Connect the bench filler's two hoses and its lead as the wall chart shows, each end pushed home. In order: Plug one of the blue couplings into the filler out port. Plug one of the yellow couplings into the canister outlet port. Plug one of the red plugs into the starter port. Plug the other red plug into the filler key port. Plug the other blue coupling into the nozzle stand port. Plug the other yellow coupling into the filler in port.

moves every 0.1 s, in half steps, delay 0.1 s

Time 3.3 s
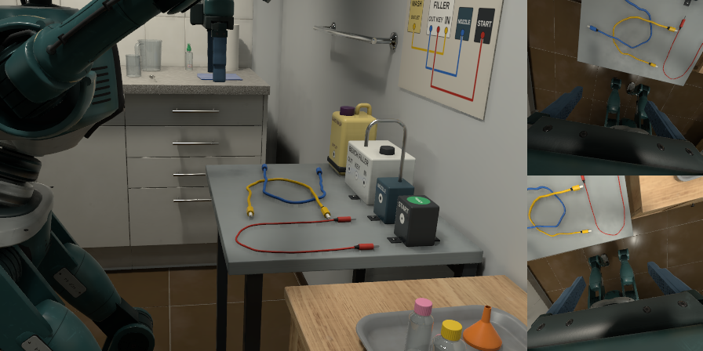C518 R478532496501600500516500401110e473491422 L473528573500600499518499402110e421487625

hold
B500498500
B501492500
B503485500
B504478500
B504472500
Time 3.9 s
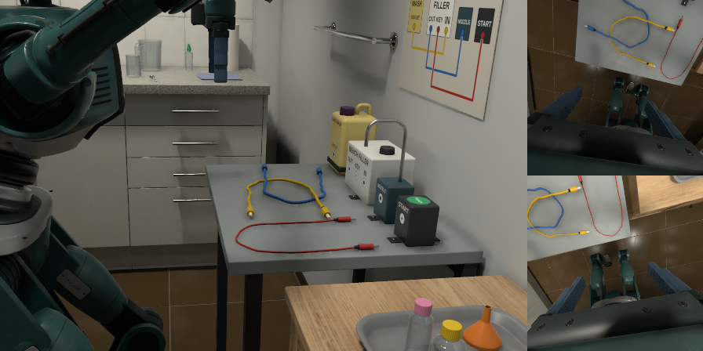C518 R479532492501600500516500401110e474491419 L475528569500600499518499402110e422487622

B505467500
B505466500
B506466500
B505469500
B505472501
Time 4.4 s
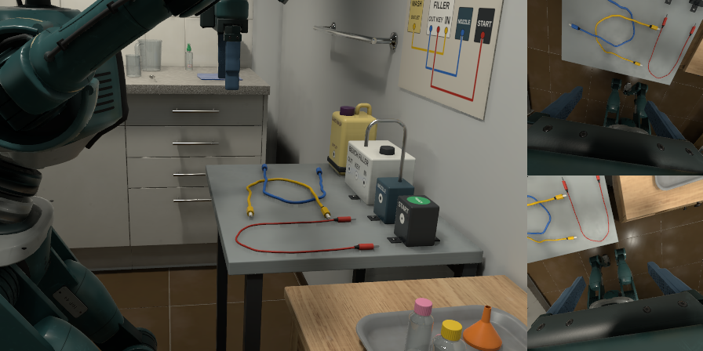C518 R485532475501600500516500401110e479491403 L480528552500600499518499402110e427487606

B503478501
B502485500
B501493499
hold
hold
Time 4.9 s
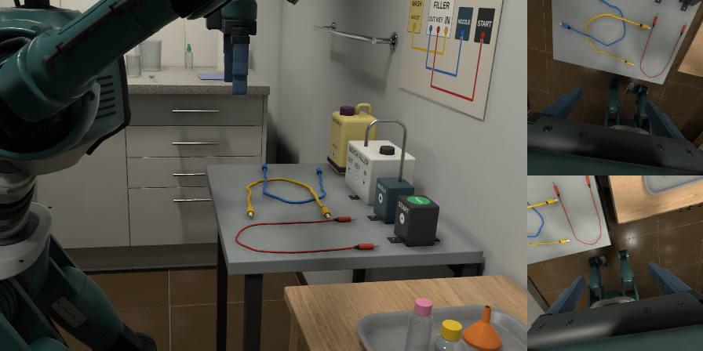C518 R488532467501600500516500401110e483491393 L483528544500600499518499402110e431487596

hold
hold
L506516513500490496460
L513536530502480492460
L520560553504466489460
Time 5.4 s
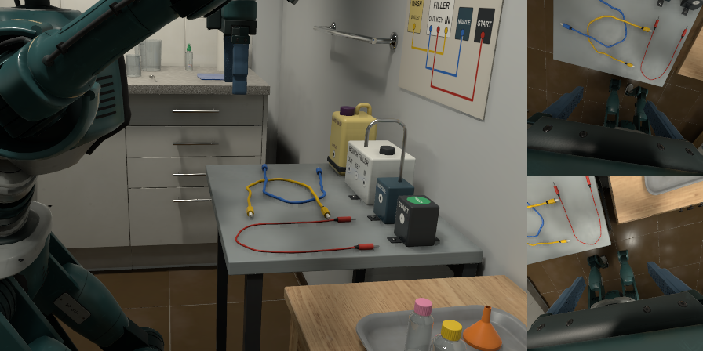C518 R488532467501600500516500401110e483491393 L484530546502600500522499403103e430488597

L526574568506456485460
L529584574507452483460
L530586577508450482460e478538526
L530588580512448484461e485534522
L528586580513448485500e493542521
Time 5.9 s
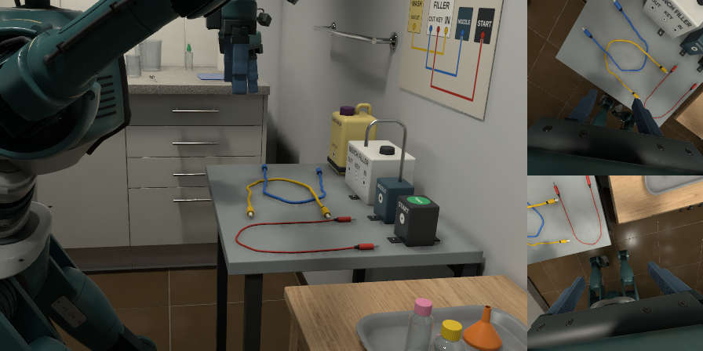C518 R488532467501600500517500401110e483491393 L491551564514599509559499420058e425498605

L528586580515450486500e503548518
L528588580515450486500e509554517
L527586582516448488500e521546507
L527586582518448489500e529544503
L525584581518448492500e533538498
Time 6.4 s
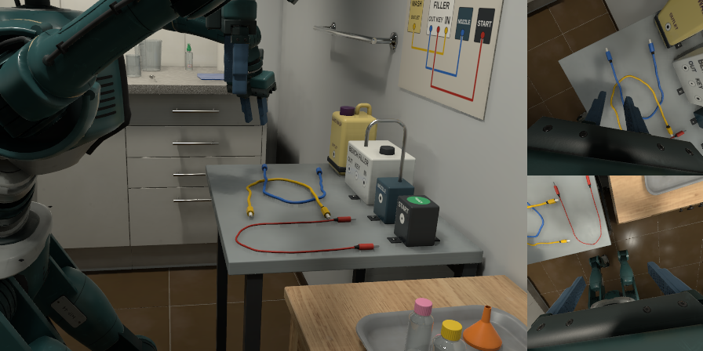C518 R488532467501600500516500401110e483491393 L498574586515594530590500455033e426509609

L523582580520450493500e538534494
L521572572519456495500e543536490
L517562558515462497500e541536489
L513546542510472499500
L509530528507482500500
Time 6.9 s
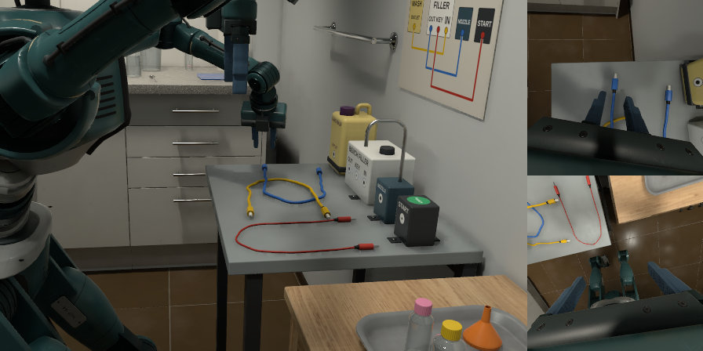C518 R488532467501600500517500401110e483491393 L503593604502588548600500494033e436519608

L504516516505490499500
L502508508
L501502503500498500500
hold
L501500498500500500500
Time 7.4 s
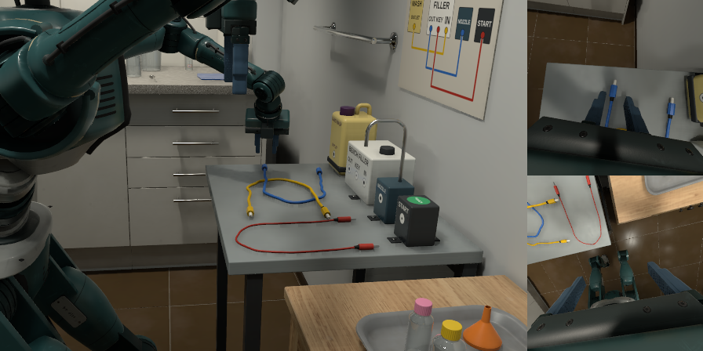C518 R488532467501600500517500401110e483491393 L503596607499587550600500501033e439521606

hold
L499502502
L497516512
L497532521
L498548524502498501500
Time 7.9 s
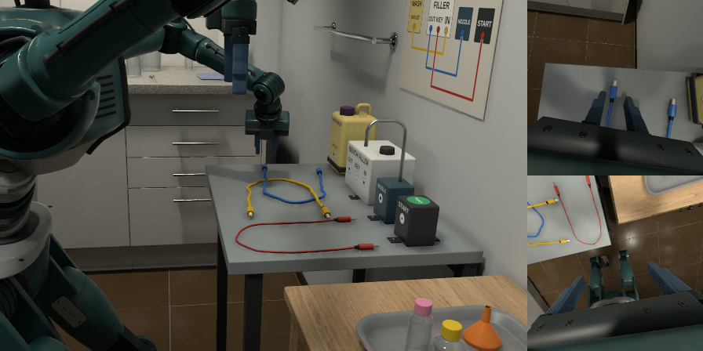C518 R488532467501600500516500401110e483491393 L503598609499586550600500501033e439522606

L499552518
L501544510501500498500
L500530504
L501518503
L500510500e499516502
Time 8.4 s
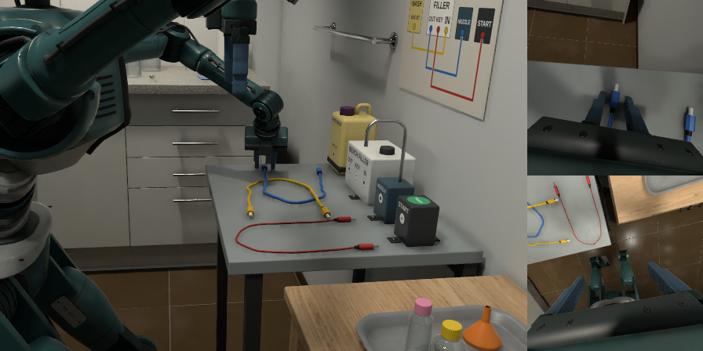C518 R488532467501600500516500401110e483491393 L503609612499586551600500502033e440527606

L500504500
hold
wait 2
L500500500500500500467
hold
hold
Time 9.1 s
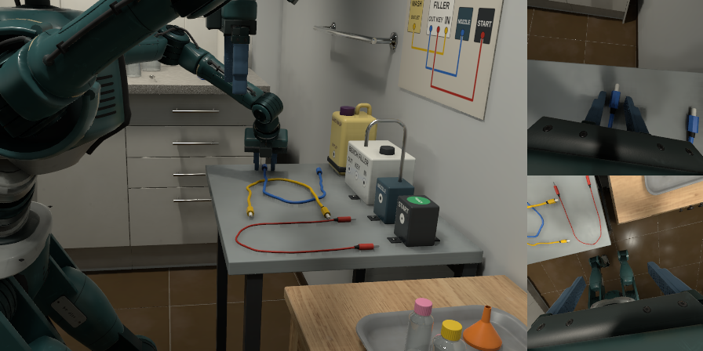C518 R488532467501600500516500401110e483491393 L503610612499586551600500502031e440529606

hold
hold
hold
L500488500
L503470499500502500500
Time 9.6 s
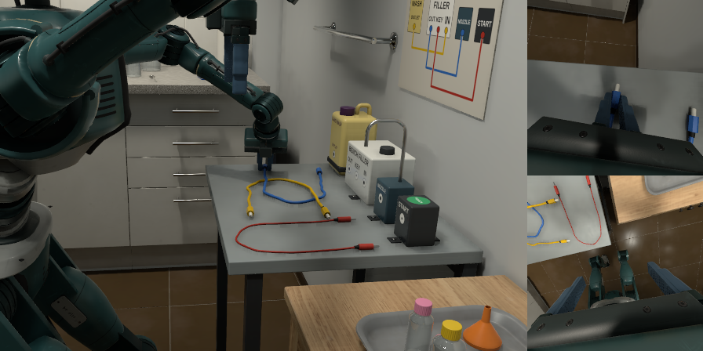C518 R488532467501600500516500401110e483491393 L503610613499586551600500502014e440529606

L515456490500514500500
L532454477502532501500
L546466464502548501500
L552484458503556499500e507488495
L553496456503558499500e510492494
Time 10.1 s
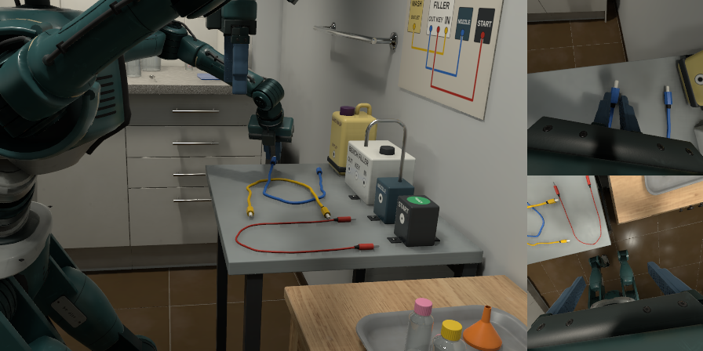C518 R488532467501600500516500401110e483491393 L510600607512586550597500476014e439526607

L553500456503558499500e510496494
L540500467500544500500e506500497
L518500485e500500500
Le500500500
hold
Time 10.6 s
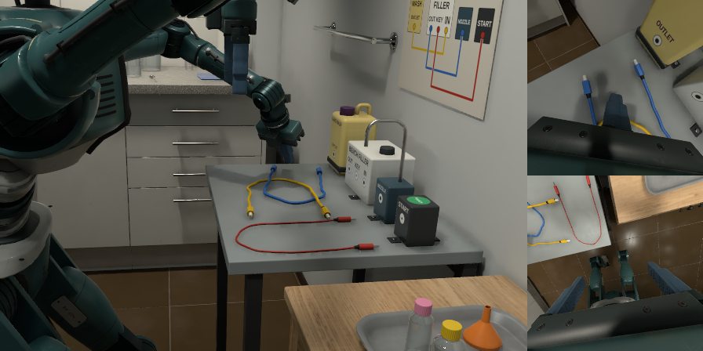C518 R488532467501600500517500401110e483491393 L519600600529585544583500444000e441524606

L496498502500496500533
L489496507500486500500
L479492516499474502500
L468490523497462501500
L464488526497456501500
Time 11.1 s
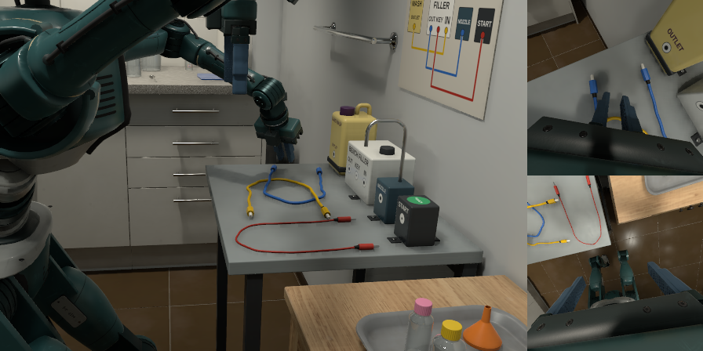C518 R488532467501600500516500401110e483491393 L516599602523585547589501455025e441524606

L465488524498458499500
L473490519500466500500
L481494512499478502500
L489496507499486502500
L494498506500492500500
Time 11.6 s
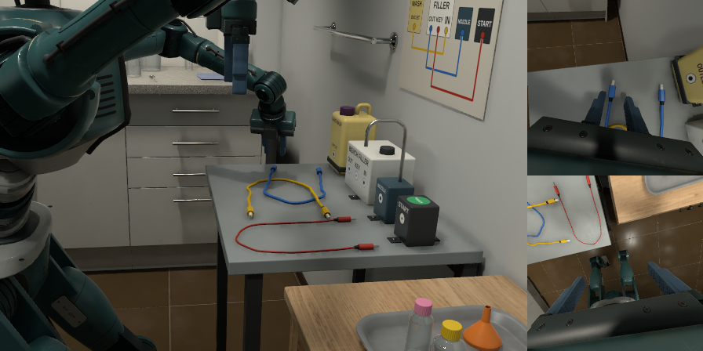C518 R488532467501600500516500401110e483491393 L509597607508586550599500483033e439524606

hold
hold
hold
L499518509502500501500
L500536516503498499500e509508496
L501550519503498499500e509512496
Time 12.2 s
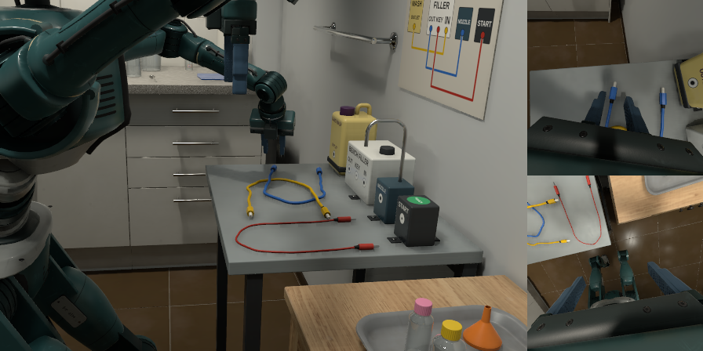C518 R488532467501600500516500401110e483491393 L509597608507586551599500486033e440525606

L503550515503500499500e513514494
L501544510e509520496
L501530505e506514497
L499518502
L500510500
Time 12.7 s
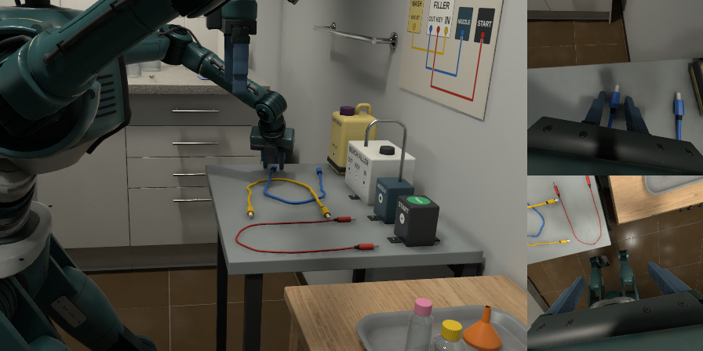C518 R488532467501600500516500401110e483491393 L509609611506585552599501487033e442529605

hold
hold
hold
L500500500500500500467
hold
hold
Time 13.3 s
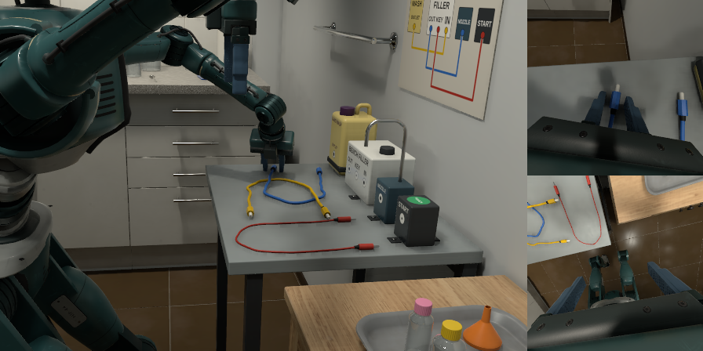C518 R488532467501600500516500401110e483491393 L509610611507585552599500487031e442529605

hold
hold
hold
L500488500
L501468498500502500500
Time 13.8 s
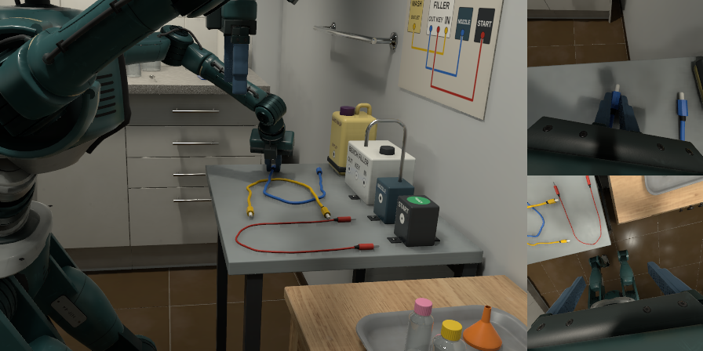C518 R488532467501600500516500401110e483491393 L509610611507585552599500487014e442529605

L513454489500514500500
L530454471500534500500
L544466460503550499500
L549484454501558498500e504490498
L553496452501560498500e507490495
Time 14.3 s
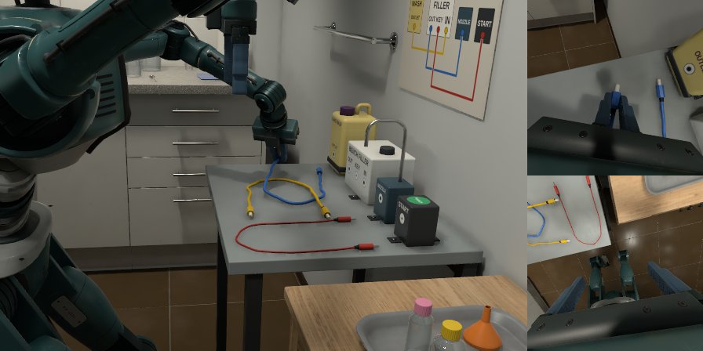C518 R488532467501600500516500401110e483491393 L514601606518585550594500466014e441526606

L552500449501562498500
L550500448501562498500
L550500448500560500500
L550500448501560498500
L549498447499560497500e514496492
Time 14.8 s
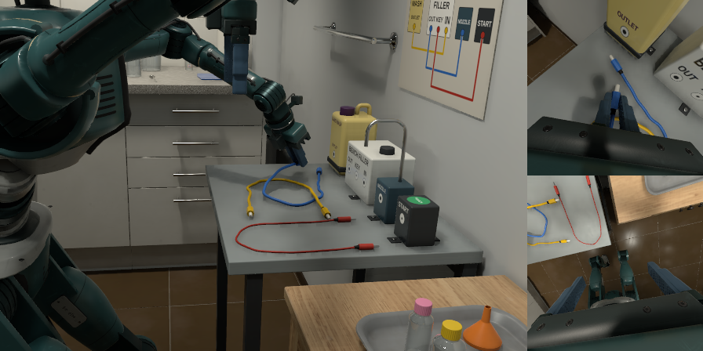C518 R488532467501600500516500401110e483491393 L528600593542584534562500422014e443525605

L546500452499554497500
L545498461501548498500
L540502475500534500500
L536502489500518500500
L527502497500506500500
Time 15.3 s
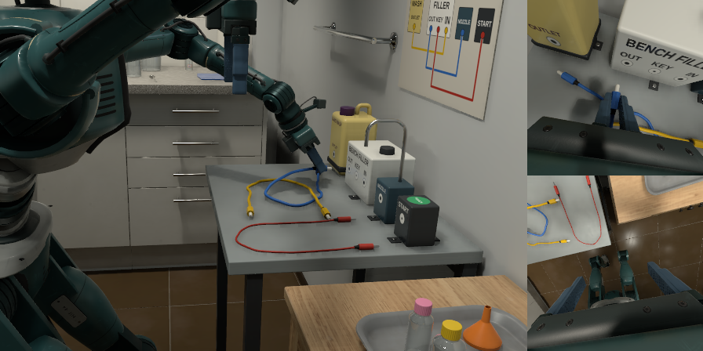C518 R488532467501600500517500401110e483491393 L540600582554583512522500402014e447525602

L516502500500502500500
hold
L502500501
hold
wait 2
L502500501501500498500
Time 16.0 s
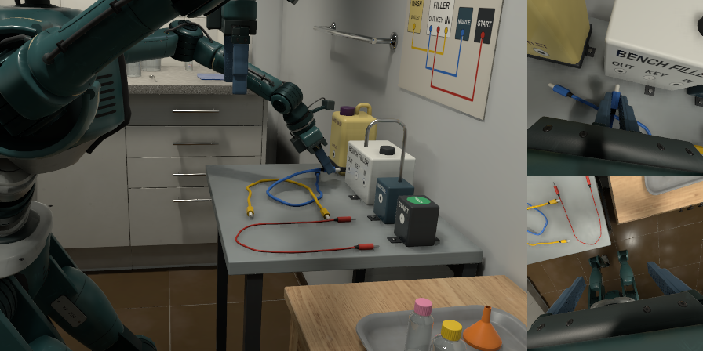C518 R488532467501600500516500401110e483491393 L544601582554583510519500402014e450525600

L506498501
L511498502500502496500
L512498503
L511500504
L512498503501500498500
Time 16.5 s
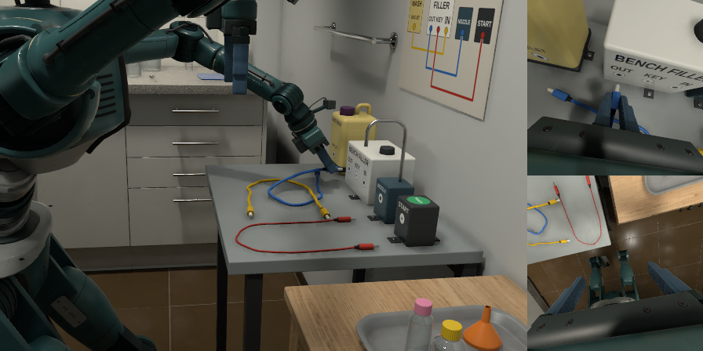C518 R488532467501600500516500401110e483491393 L546601583556582510518500402014e450526600

L512498503
L512500503
L512500503
L512500503
L511498502
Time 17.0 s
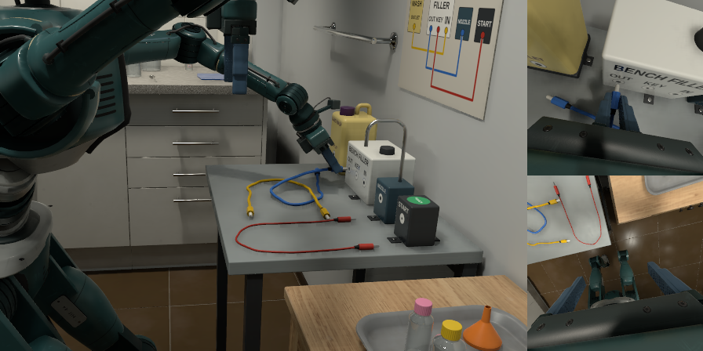C518 R488532467501600500516500401110e483491393 L549601584557582511518500402014e452527598

L511498502
L512498503
L514498504
L514498504499500497500
L517500503
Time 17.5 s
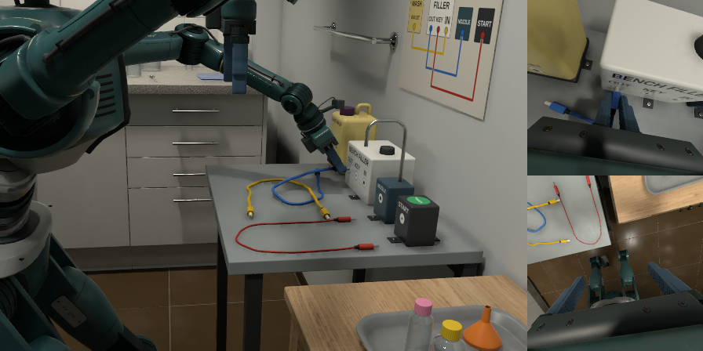C518 R488532467501600500517500401110e483491393 L552600584556582510518500402014e454527597

L517498503
L519498504e510496490
L520498505
L520500505
L519498504501500498500
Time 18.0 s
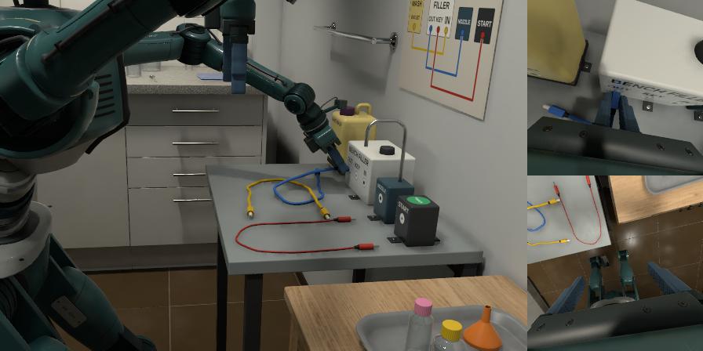C518 R487532467501600500516500401110e483491393 L554601584556582510518500402014e455527596

L520498505
L522498506
L525498505
L503502502499500497500
hold
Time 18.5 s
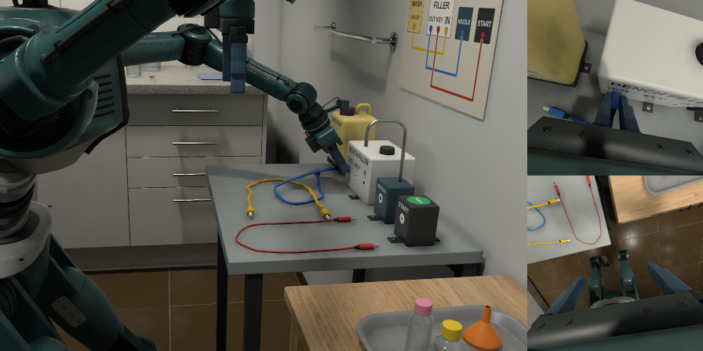C518 R487532467501600500517500401110e483491393 L554601584555583510518500402014e456527595

L504500500501500498500
hold
hold
hold
L503498499499500497500
L500498500
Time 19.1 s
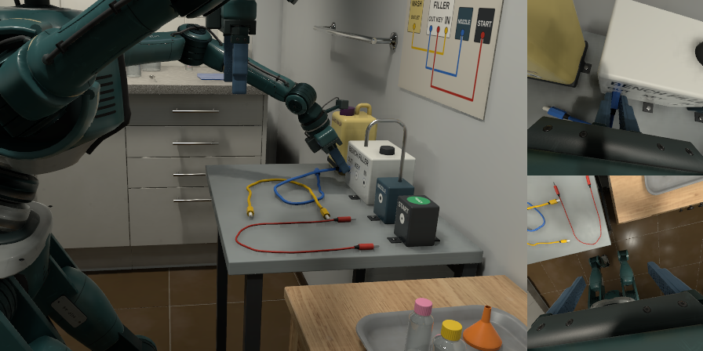C518 R488532467501600500516500401110e483491393 L554601584556582510518500402014e456527596

hold
L500498500501500498500
hold
hold
L500498500500500500519
